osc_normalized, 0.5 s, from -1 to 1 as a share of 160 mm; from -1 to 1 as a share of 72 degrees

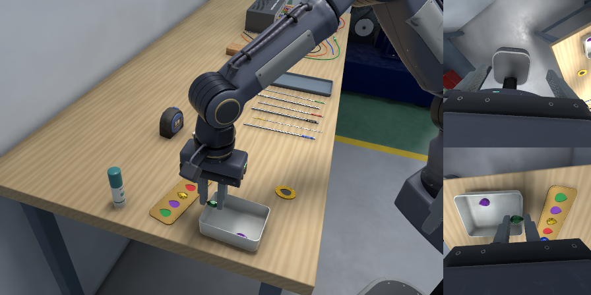R 512 -412 58, -1 1 -100, 58 -82 -1, 24. L 445 -37 269, 0 0 -100, 0 -100 0, 110. Camera 787 -46 555, -49 -61 -63, -81 59 5

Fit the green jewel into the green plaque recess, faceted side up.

[0.387, -0.348, -0.003, -0.002, -0.002, -0.145, 0.65, 0.000, 0.000, 0.000, 0.000, 0.000, 0.000, -1.00]
